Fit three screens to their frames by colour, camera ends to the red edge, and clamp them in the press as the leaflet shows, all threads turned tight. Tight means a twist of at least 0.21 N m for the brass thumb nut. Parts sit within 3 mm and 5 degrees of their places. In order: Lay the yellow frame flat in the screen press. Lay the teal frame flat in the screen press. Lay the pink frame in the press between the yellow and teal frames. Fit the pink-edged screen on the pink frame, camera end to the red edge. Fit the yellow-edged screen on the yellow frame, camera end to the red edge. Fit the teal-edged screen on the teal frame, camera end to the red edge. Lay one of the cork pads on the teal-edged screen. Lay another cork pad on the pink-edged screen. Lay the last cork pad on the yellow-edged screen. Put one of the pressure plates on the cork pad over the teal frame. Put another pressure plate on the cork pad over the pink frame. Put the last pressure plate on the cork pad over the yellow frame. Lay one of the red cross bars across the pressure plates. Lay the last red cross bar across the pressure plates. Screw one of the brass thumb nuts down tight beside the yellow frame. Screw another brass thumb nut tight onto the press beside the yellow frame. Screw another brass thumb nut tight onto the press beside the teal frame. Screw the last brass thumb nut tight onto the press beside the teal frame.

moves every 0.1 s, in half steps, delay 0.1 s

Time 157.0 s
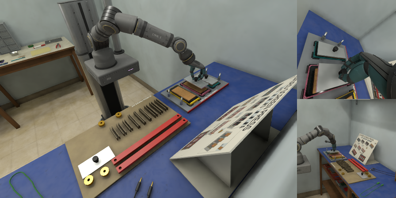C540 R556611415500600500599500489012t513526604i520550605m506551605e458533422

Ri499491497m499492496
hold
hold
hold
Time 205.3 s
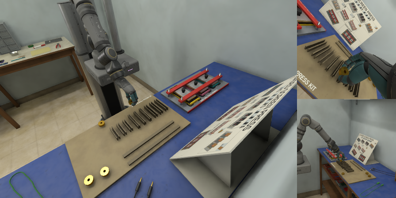C540 R477606373500600500567500426022t513522604i521556606m505557605e426504438

R633484522500462500500e562514489
R633484522500464500500e562518489
R633484522500464500500e566522491
R633486522500464500500e570528495
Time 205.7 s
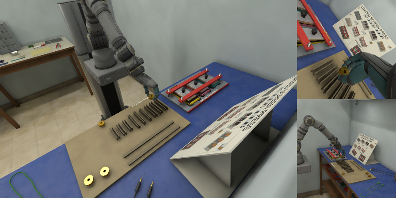C540 R500603377500600500582500443022t513522604i521556606m505557605e438507436

R631486522500462498500e570532493
R629486522500462498500e572538495
R617496521500466498500
R593514516500474500500
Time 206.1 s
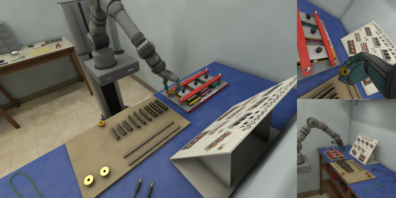C540 R523601381500600500593500463022t513522604i521556606m505557605e450514435

R560528509500484498500
R530532503500492498500
R510524500
R500516500
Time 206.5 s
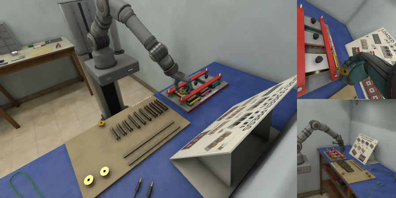C540 R531606382500600500595500470022t513522604i521556606m505557605e455519433

R498508500
hold
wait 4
R498502498
R498506498
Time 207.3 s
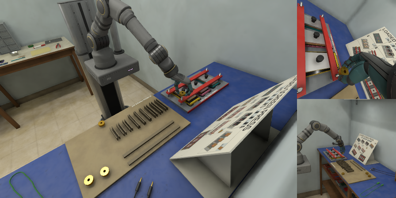C540 R531607382500600500595500470022t513522604i521556606m505557605e455519432

R496510498
R498510500
R498512500
R498512500
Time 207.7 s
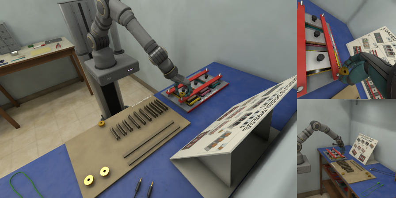C540 R531609382500600500595500470022t513522604i521556606m505557605e456520431

R498512498
R498512498
R498512498
R498514500
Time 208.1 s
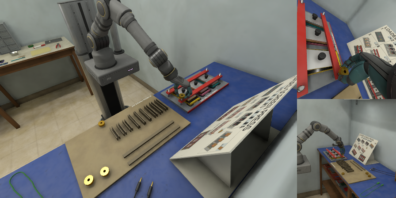C540 R531611382500600500595500470022t513522604i521556606m505557605e456521430

R500510500
R500506500
hold
hold
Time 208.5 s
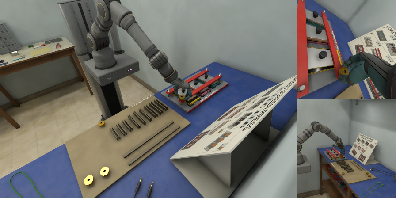C540 R531613382500600500595500470022t513522604i520556606m505557605e456522430

hold
Rt501510497i498494498m500496498
R498502500t500503499i499498499m500498499
R496502492500498500500t500499500i500501500m500501500
R495502486t500499500i501501500m500501500
R511500487500496500500t500498500i500502500m500502500
R530500503500496500500t500498500i500502500m500503500
R532498541500494500500t500496500i499506500m500505500
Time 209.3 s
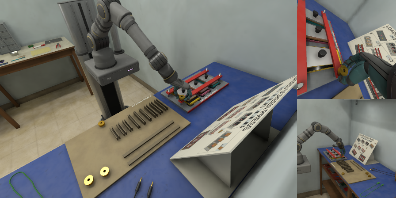C540 R531614381500600500596500471028t513518605i521558606m505559605e457524429

R511500568500494500500i500505500m500503501
R468500541
R431498481500496500500t501503500i500500499
R445498422500496500500
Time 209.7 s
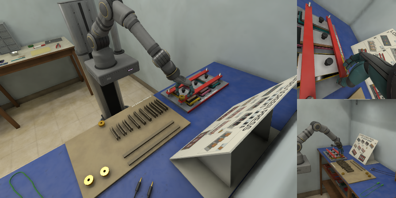C540 R531614388500600500597500474036t513515604i521563606m505563606e454520431

R486500405500494500500i499499500m500499499
R534502444m498489498
R563500511500496500500i497493500
R553498578500496500500m500499500
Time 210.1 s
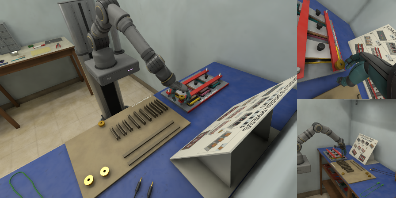C540 R530614377500600500597500477034t513516605i520563605m505563605e458526427

R510498594500494500500
R462498552i501500500e460460506
R431500481500496500500t504506500
R446500418500496500500t501502500
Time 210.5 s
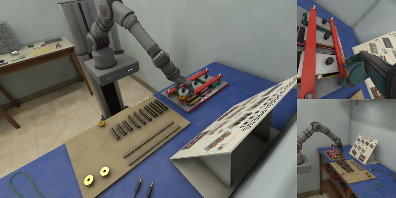C540 R531614388500600500598500480035t512515605i520562605m505562605e454521429

R490500406500494500500
R536502446500496502500i499499500m498490499
R563502515500496500500i497493499m499495499
R548500580500496500500m500499500
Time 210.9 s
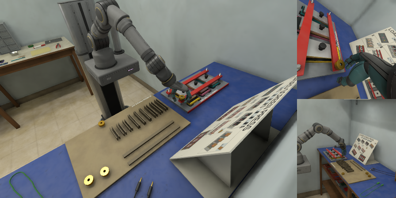C540 R530614377500600500599500483034t513516605i520564606m506563606e457527426

R504498594500496500500i500499500e487458529
R458498550500496500500t507506500m500501500
R431498477500496500500
R452500416500496500500
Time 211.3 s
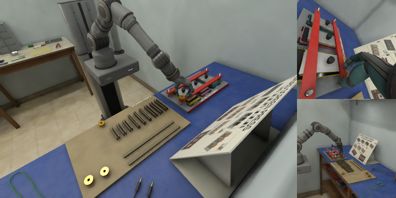C540 R531614388500600499599500485034t512515605i520562605m505562605e453521428

R496500404502494500500
R540502448500496500500m498490499
R561502519500496500500m499495499
R544498584m500499500e513482529
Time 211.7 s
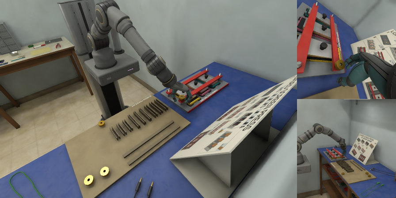C540 R531614377500600501599500489034t513516604i520563606m505563605e457528425

R498498594498496500500
R456498548
R433498473500494500500t504506500
R456500414t501502500
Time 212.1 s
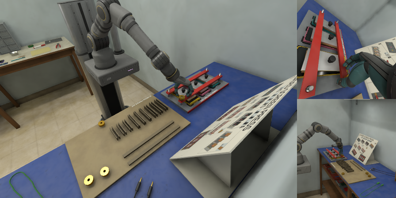C540 R530614388500600499600500491035t513515605i520562605m505562605e453522427

R502500404502494500500
R542502452t499500500m498490498
R561502523500496500500e534522508
R538500584498496500500m500499500e509476528
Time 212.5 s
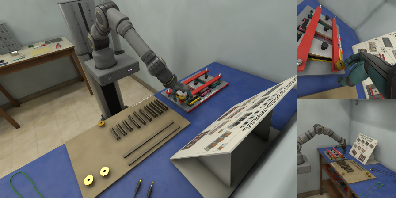C540 R531614377500600501600500494034t513516605i520563606m505563605e457529424

R492500592498496500500
R452498544500494500500t508507500
R435498471
R462500412502496500500t502502500
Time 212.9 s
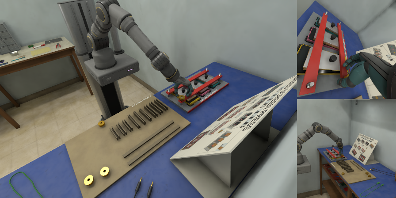C540 R530614388500600499600500497034t512515605i520562605m506562605e453523426

R508500406502496500500
R544502454500496500500m498491498
R559502527500496500500t500499500m499496499
R534500587498496500500m500499500
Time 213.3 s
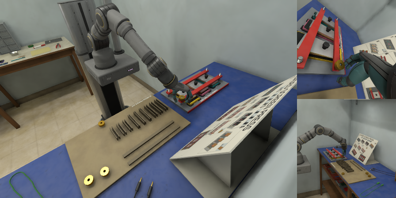C540 R532614377500600501600500501034t513517605i520563606m506563605e457530423

R488498593498496500500
R450498542500494500500t507507500
R434498465t504507500
R466500409502496500500t501502500
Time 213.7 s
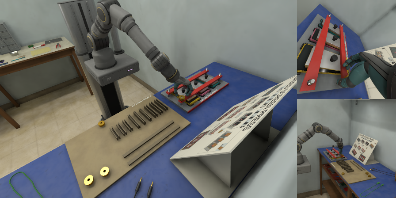C540 R530614388500600499600500503035t513515604i520562605m506562605e453523426

R514500405502496500500
R546502458500496500500m498491498
R557502531500496500500t499500500m499496499
R528498589500496500500m500499500e503466530
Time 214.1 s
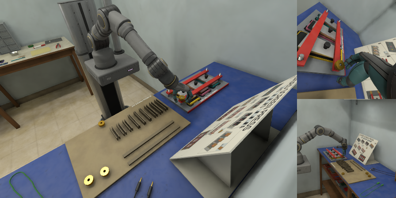C540 R532614377500600501600500506034t513516605i520563606m506563605e458531423

R482498591498496500500
R448498538500494500500t507507500
R438500463t505506500
R472500409502496500500t502502500
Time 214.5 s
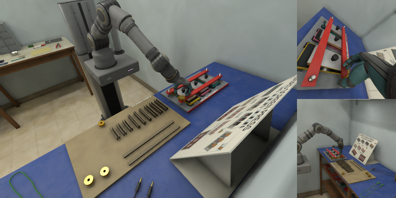C540 R529614388500600499600500509034t512515604i520562605m506562605e454524425

R518500407502496500500
R548502462500496502500t499500500m498491498
R556502536498496500500
R524500591498496500500m499499500e499460530
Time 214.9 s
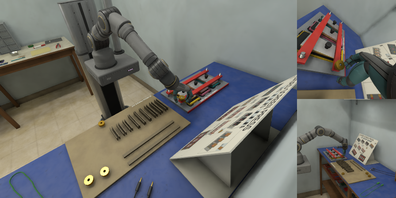C540 R532614377500600501599500512034t513516605i520563606m506562605e459533422

R476498591498496500500m500501500
R445498534502494500500t508507500
R440498459t506507500
R478500407502496500500t502502500
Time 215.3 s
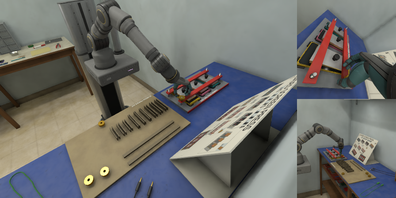C540 R529614388500600499599500515035t512515604i520562605m506563605e454526424

R524500409500496500500
R550502464498496500500t499499500m498491499
R552502540500496500500
R518498591500496500500m500499500e497454528
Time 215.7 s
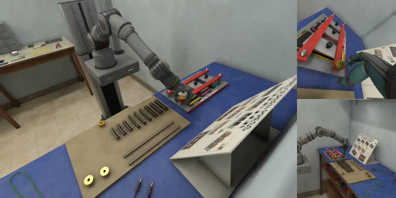C540 R533614377500600500598500518034t513516604i520563606m506563605e459534422

R472498589500496500500
R443498531500494500500t507507500
R442500457500494500500t504507500
R484500407t501502500
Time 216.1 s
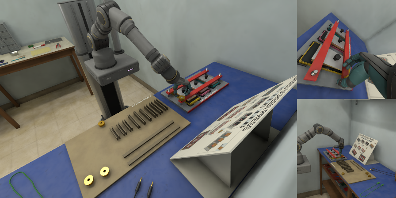C540 R529614388500600500598500521035t512515604i520562605m506562605e454527423

R530500411502496500500
R553502468498498500500m498491499
R552502536500496500500
R517498557m500499500
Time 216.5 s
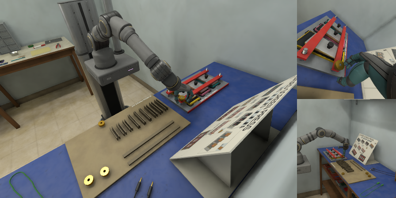C540 R533614377500600500597500524034t513516604i520563606m506563605e459536421

R477498529
R466498508t506505500m500501500
R478498501500500500500t506506500
Rt502503500
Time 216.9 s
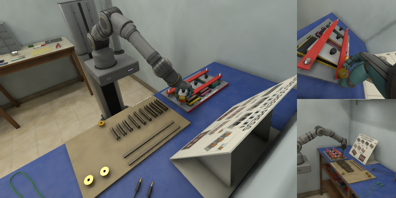C540 R531614383500600500597500525035t512515604i520562605m506562605e457531422

Rt500501500
Rt499499500
R500500498
R500500490t500499500
R503500484
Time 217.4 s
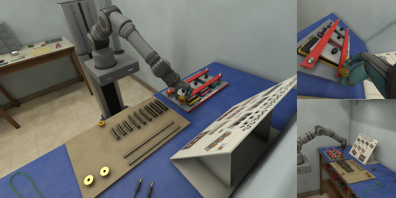C540 R531614383500600500597500525034t513516604i520562605m506563605e457531422

R518500495
R527500519
R506500552
R475498565t501503500
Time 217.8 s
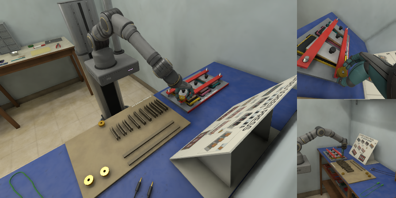C540 R533614382500600500597500525039t511511605i520562605m506563605e459532423

R451498520t503508500
R450498452t501504500
R488500404
R532502410
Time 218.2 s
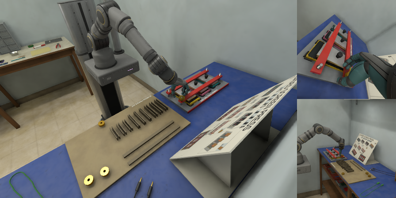C540 R527614384500600500597500525036t513516605i520562605m507568606e456530422

R553502470i499499500m498491499
R550502544i498494499m499497499
R512498596m500499500
R466498588t500499500e467420531
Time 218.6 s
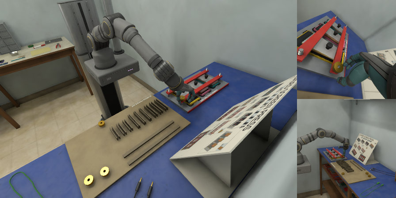C540 R535615381500600500597500525036t509514605i520562605m505562605e460533423

R441498531t508506500e460448506
R446498454t505507500i500501500e471498477
R488500406t501502500
R528500409
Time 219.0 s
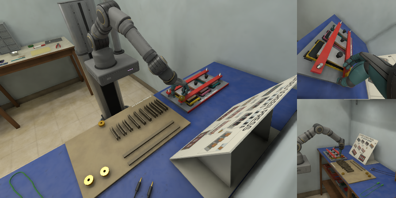C540 R527614384500600500597500525036t513516605i520562605m507567606e455530422

R530502463
R513500527i499493500
R498498554i500498500
hold
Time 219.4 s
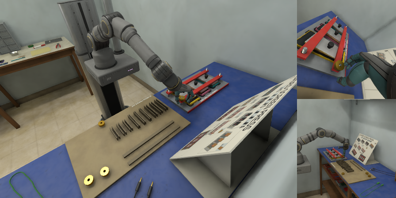C540 R531615380500600500597500525034t513516605i520563605m506563605e458532422

hold
hold
Rt500503500i500498500m500497500
Rt500505500i500496500m500495500
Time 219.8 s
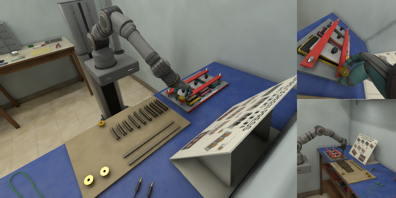C540 R531614382500600500597500525034t513516605i520562605m506562605e458531423

R500498500500502500500t500505500i500496500m500495500
Rt500505500i500496500m500495500
Rt500505500i500496500m500499500
R498500500500502500500t500500499i500496500
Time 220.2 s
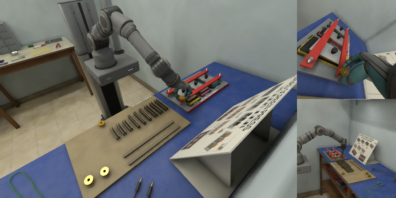C540 R531614382500600500597500524025t513520605i520558605m506558606e458531423

R498500500500506500500i500495500
R498500500500510500500t501509498i500497499m500494498
R498500498500518500500t501517496i499495498m499491497
R498498498500524500500t502518496i499495498m499491497
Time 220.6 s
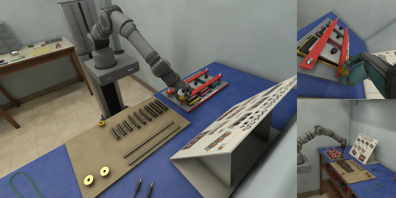C540 R531614383500600500598500520023t513521604i520555605m506558606e458530424

R498498498500534500500
R500498498500540500500m500491497
R500498498500544500500i499494499m500490497
R500498498500546500500t501516495i499493498
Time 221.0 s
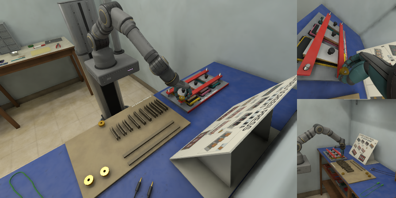C540 R531614383500600500600500500022t513523604i520556605m505558606e458526427

R498498500500546500500
R498498500498546500500t500517495m500490496e503480526
R498498498498546500500
R498498498500546500500t501518495i498492498m499488496
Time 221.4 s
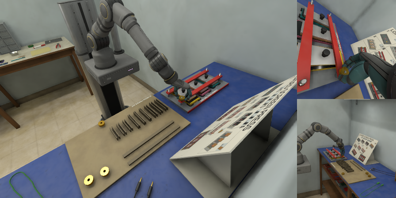C540 R531614383500600500596500472021t513523604i520556605m506558606e458522432

R498498498500542500500t502519494
R498500498500538500500t502520493i498491497m499487495
R498500498500536500500t502520493
R498500498500534500500
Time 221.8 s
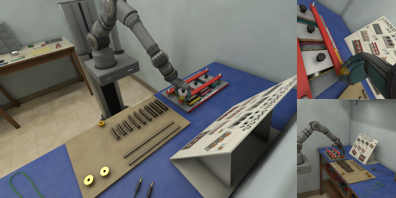C540 R531614383500600500586500449021t513523604i520556605m505558606e463521439

R496498498500526500500
R496498498500518500500
R496498498500514500500
R496500498500512500500
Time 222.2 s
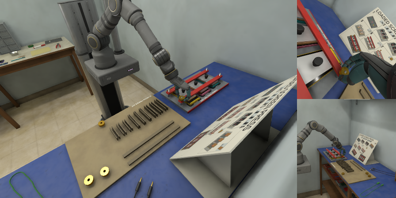C540 R531614383500600500578500437021t512523604i520556605m506558606e466522444

R496500498500512502500
R496500498500514502500
R496500498500520502500
R496500498500526500500
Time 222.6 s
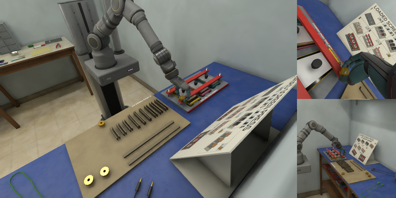C540 R531615383500600500573500431021t512523604i520555605m506558606e469523448

R496498496500522500500
hold
hold
hold
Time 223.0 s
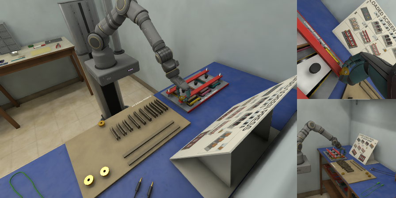C540 R531614383500600500565500424021t511523604i520555605m506559606e472525452

R494500496500510500500t505520493m499486494e517514527
R494500496500522500500e530528547
R494500498500530500500
R494500498500532502500e537552564
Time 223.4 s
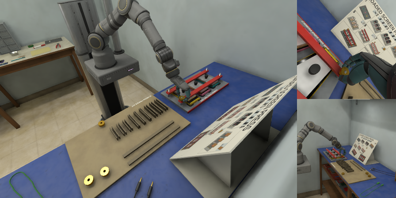C540 R531615383500600500559500419021t511523604i520555605m506559606e476528458

R490502494500532502500e543576574
R488502495500532502500e554630592
R492498496498524500500t506520493e548654586
R502496502i497488497m499489496e529624561
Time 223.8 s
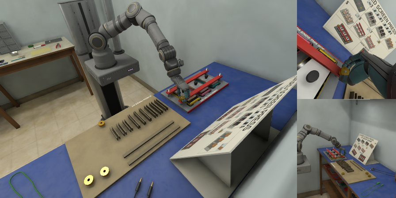C540 R530615382500600501542501409020t514523604i521557605m505555604e484546472

Re511568528
hold
hold
hold
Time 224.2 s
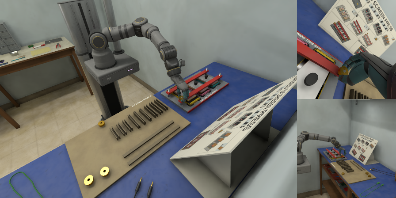C540 R531615382500600500540500408021t512523604i520557605m504556605e485554475

Rt504517495i499490497m500492497
Rt502506499i500496499m500497499
Rt500499500i500501500m500501500
Rt500499500m500501500
Rt500499500i499502500m500502500
Rt501498500i500502500m500502500
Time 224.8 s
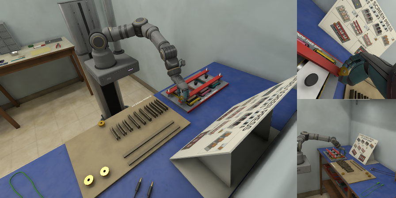C540 R531614382500600500540499408026t511521604i520559605m504558605e485554475

Rt501495500i500505500m500505500
R498500500t501494500i500505500m501506500
Ri500503500
Rt500498500m501502500
hold
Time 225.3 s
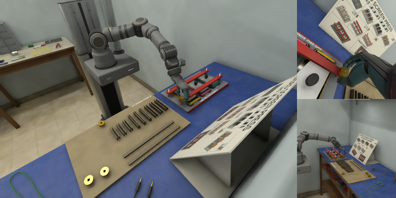C540 R531614383500600500540500408036t512515604i520564606m505564605e485554475

R498498498500494500500
R498498498500488500500
R498498498500476500500
R498500498500466500500
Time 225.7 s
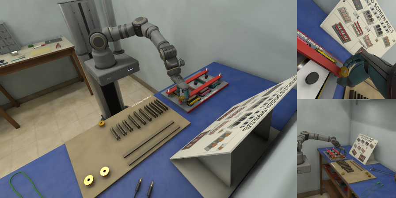C540 R531614383500600500546500411036t512515604i520564606m505564605e485553475

R498498498500460500500
R498500500502456500500
R500498500502454500500
R500498498500454500500
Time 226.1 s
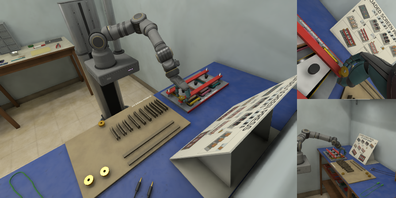C540 R531614383500600500567500426036t512515604i520564606m505564605e484547471

R500498498500454500500e499490468
R498500498500454500500
R498500500502454500500
R498498498500454500500
